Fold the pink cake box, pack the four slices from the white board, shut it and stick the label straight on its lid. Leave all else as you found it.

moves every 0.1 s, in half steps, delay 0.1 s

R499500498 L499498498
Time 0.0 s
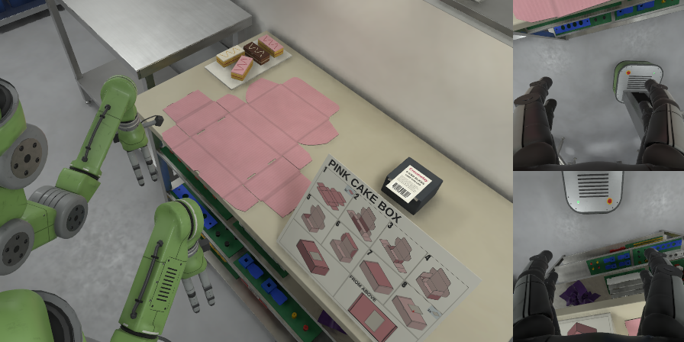C552 R466744365500600500455500589126t518426647i518574647m482574647r482426647e442703295 L422744453500600500545500411126t518574647i518426647m482426647r482574647e397702382

hold
Re500498500 Le502512503
hold
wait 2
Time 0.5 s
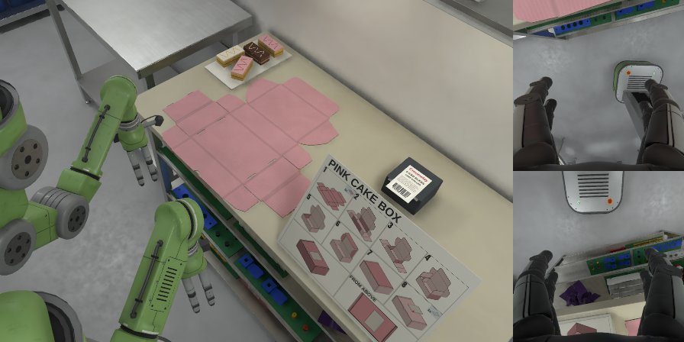C552 R466744365500600500455500589126t518426647i518574647m482574647r482426647e442702295 L422744453500600500545500411126t518574647i518426647m482426647r482574647e397704383

hold
B500501501
B501507503
B502516508
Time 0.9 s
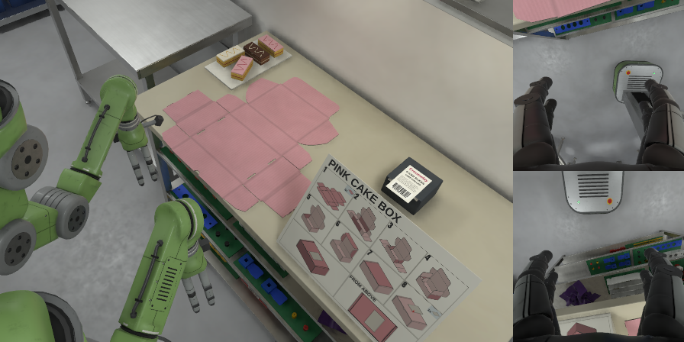C552 R466744366500600500454500589126t518426647i518574647m482574647r482426647e442702296 L421744453500600500545500411126t518574647i518426647m482426647r482574647e397703384

B502526513
B503536518
B503545522
R494498506 B504552526
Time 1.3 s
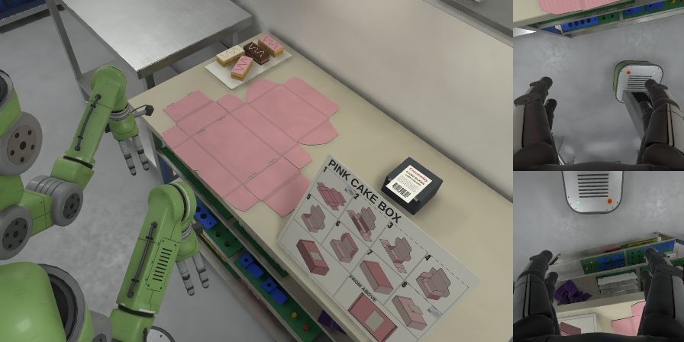C552 R458744381500600500450500587126t518426647i518574647m482574647r482426647e438702311 L410744466500600500549500413126t518574647i518426647m482426647r482574647e389704396

L497502502 B504557528
B505560530
B504560530
B504560530
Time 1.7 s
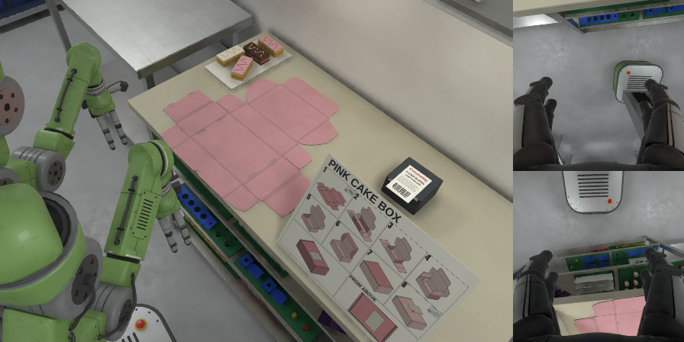C552 R443744409500600500443500582126t518426647i518574647m482574647r482426647e429702336 L388744489500600500556500417126t518574647i518426647m482426647r482574647e373704417

B504557528
B504553527
B504547524
B503540520
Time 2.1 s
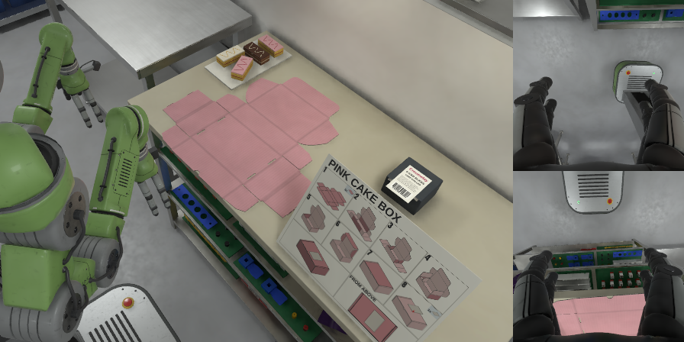C552 R427744432500600500437501578126t518426647i518574647m482574647r482426647e419702358 L366745509500600500563500422126t518574647i518426647m482426647r482574647e357704435

B503530515
B502520510
B501510505
hold
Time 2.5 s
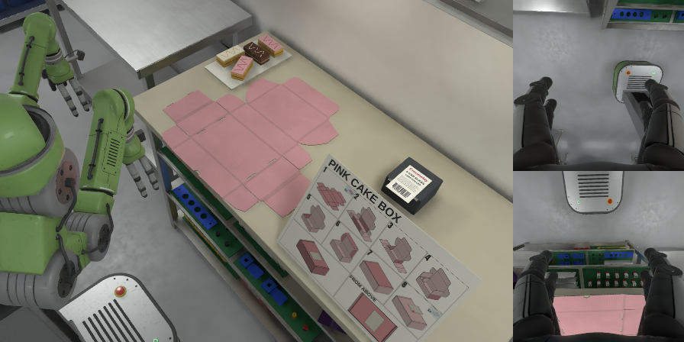C552 R420744442500600499434500576126t518426647i518574647m482574647r482426647e414702367 L356744516500600500565500424126t518574647i518426647m482426647r482574647e349703442

hold
hold
hold
hold
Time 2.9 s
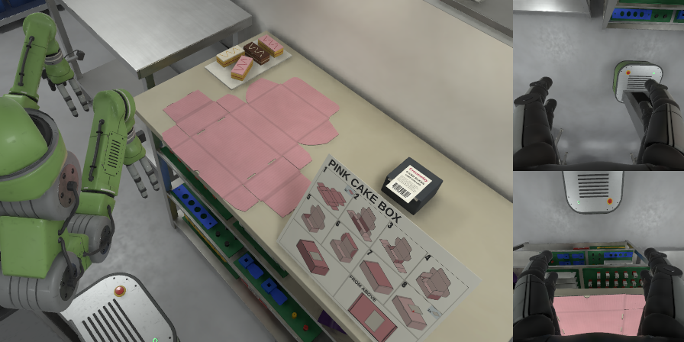C552 R421744441500600500435500576126t518426647i518574647m482574647r482426647e414702368 L357744515500600500565500424126t518574647i518426647m482426647r482574647e350704442

hold
hold
hold
hold
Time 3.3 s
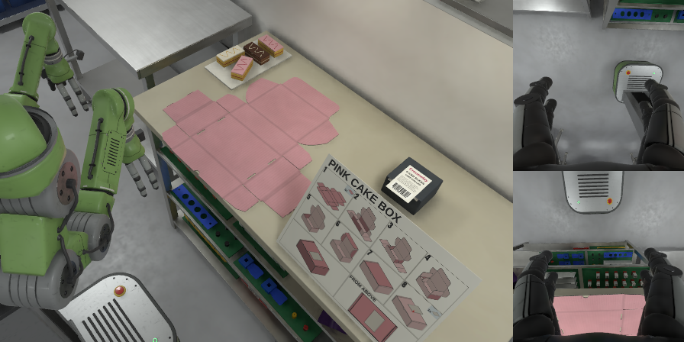C552 R420744442500600500434500576126t518426647i518574647m482574647r482426647e414702368 L356744516500600500565500424126t518574647i518426647m482426647r482574647e350704442

R501502497 L501500497
R501514497e500514500 L501514497e500514500
R499530498e500530500 L499530498e500530500
R499540498e500540500 L499540498e500542500
